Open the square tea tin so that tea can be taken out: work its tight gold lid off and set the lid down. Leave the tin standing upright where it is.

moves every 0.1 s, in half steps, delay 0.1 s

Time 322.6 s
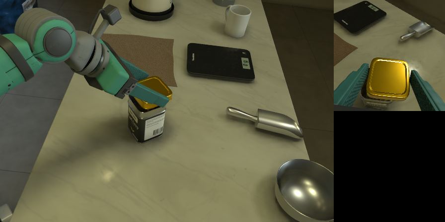C545 R504620385563568539552500415081e386593297

R547508411
R544524416
R533554436
R520582461
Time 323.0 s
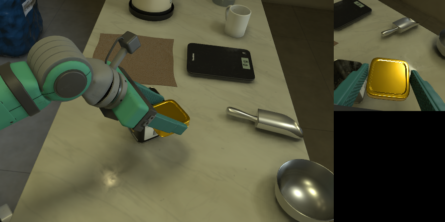C545 R513622367562568539553501415081e384595296

R509600483
R503600495
R500588500
R498572501
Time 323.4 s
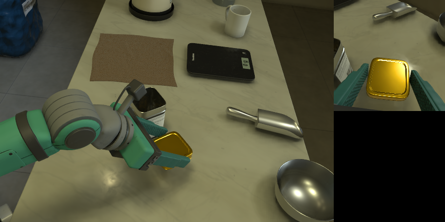C545 R516641361563567539553500415081e382607297

R500554500
R500540500
R500526500
R500514500
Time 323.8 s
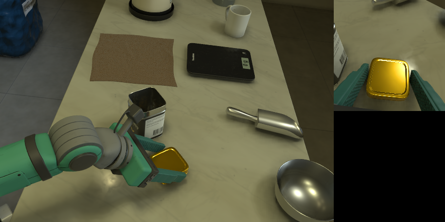C545 R516653361563567539552500415081e381614298

R500506500
hold
hold
R498502501500500500523
hold
